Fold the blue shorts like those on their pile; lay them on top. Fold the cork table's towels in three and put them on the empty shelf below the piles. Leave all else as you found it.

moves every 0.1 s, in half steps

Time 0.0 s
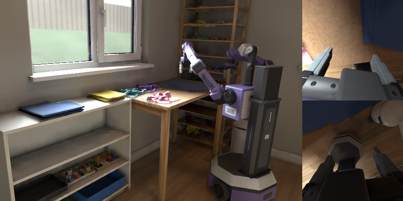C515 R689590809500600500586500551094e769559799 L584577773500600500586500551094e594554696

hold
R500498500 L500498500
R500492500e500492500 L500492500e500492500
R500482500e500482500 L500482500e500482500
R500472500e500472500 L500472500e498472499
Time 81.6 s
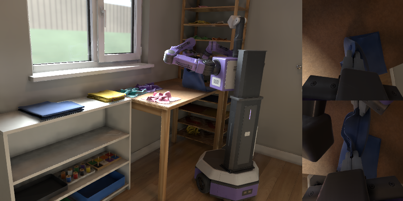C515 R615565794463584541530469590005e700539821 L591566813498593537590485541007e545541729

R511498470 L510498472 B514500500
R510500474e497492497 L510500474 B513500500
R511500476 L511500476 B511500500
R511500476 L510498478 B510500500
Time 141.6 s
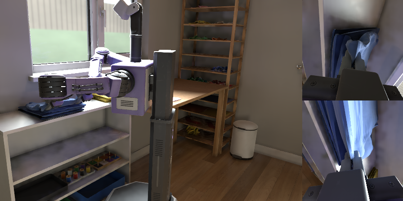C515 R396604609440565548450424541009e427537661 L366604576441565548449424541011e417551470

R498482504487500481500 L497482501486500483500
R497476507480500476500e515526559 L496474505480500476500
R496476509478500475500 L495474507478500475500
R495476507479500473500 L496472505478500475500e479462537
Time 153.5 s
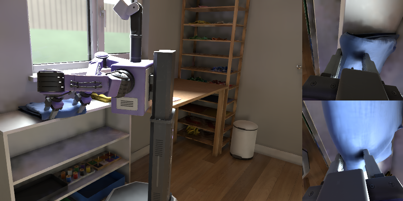C515 R398612604452579538438439549050e425544663 L369612573452579538438439550050e415548473

R491490505500500500490 L490492507500500500490
R490492507 L490492507
R490492509500500500490 L490490507501500503490
R491492509e502506510 L492490508
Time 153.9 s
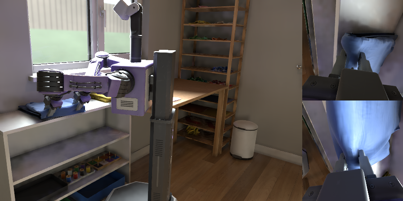C515 R396611605452579538438439549031e426544665 L367610574452579538438439550031e414547474

R492492508500500500490 L492490508500500500490
R493494506 L492492508500500500500
R492496508500500500490 L490494507500500500490
R492498508502500501490 L491498505500500500490
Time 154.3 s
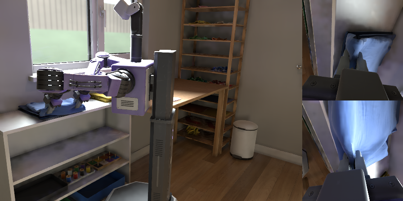C515 R396609606452579538438439550016e426544666 L367609575452579538438439550018e414546475

R490498507 L489498504
hold
hold
L495502502501498503506
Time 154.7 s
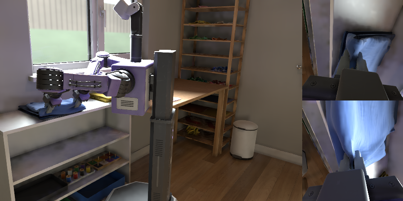C515 R395609606452579539438438549013e427544666 L366608575453579539438439550017e413546475

hold
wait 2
L499502502500500500500
hold
L497500501
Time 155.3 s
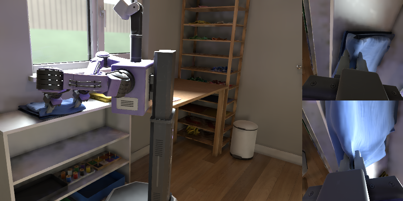C515 R395609606452579539438438549013e427544666 L367608575452579539438439549018e413546475

hold
hold
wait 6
R497500501500500500494 L497502501500500500490
R497500501500500500494
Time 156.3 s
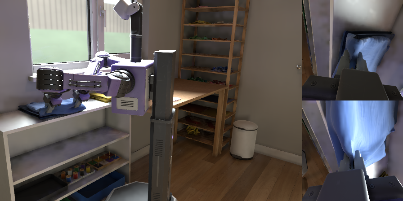C515 R395609606452579539438438549013e427544666 L367608575452579539438439549013e413546475

R499502502500500500494 L496502500500500500493
R499502502 L495506502500498500494
L495506502500498500494
R497502501500500500495 L495504502500500500494
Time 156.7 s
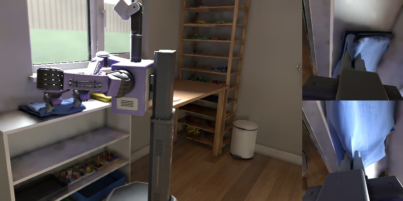C515 R395608606452579539439438549010e427544666 L367607575452579539438439549011e413546475

R497502501500500500495
hold
hold
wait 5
R492484508497500497500 L490488507498498499500
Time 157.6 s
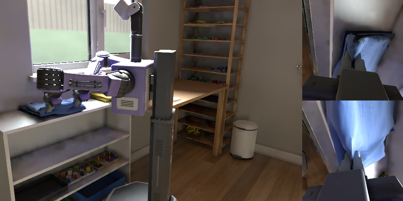C515 R395608606452578539439438549009e426544666 L367607575453579539438439550011e413546475

R488466512496500494500 L484470511495498496500
R485450515494500493500e516482529 L483458514493500495500
R487448514494500493500e515486526 L485454513493500495500
R488446512494500493500 L486452511494500493500
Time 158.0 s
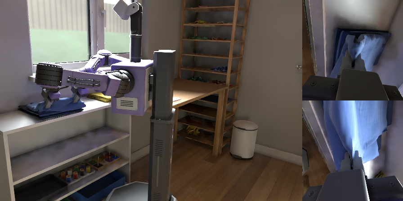C515 R393601609455582536436442551009e429541670 L364601577455582536436442551011e412541478

R486446511494500493500 L484450511494500493500
R480444515494500493500 L480448515494500493500
R476440520494500493500e516486523 L476444520494500493500e488474532
R472438523494500493500e516490523 L472442523494500493500e486476536
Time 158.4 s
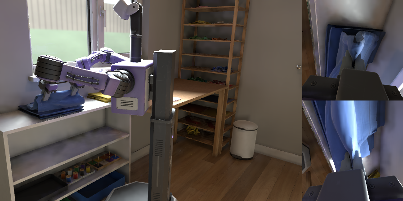C515 R389590611459585533434447553009e432537674 L361591580459585533434447553010e410536483

R472438525494500493500e515488520 L472442523494500493500e487476538
R472438525494500493500e515484515 L472442523494500493500e488472541
R472436523494500493500e512484512 L472440523494500493500e489472543
R472436523494500493500e512484508 L472442523494500493500e489474545
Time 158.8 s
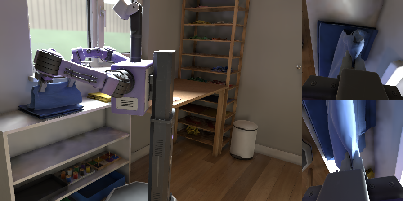C515 R384579615463588529431453555009e434535678 L355581584463588530431453555010e408531490

R472438523494502493500e509482504 L472442523493498495500e490476546
R475440522494500493500e508482501 L475442522493500495500
R476440520494500493500e507482499 L476444520495500496500
R478442521494500493500e506482496 L477446518496500494500
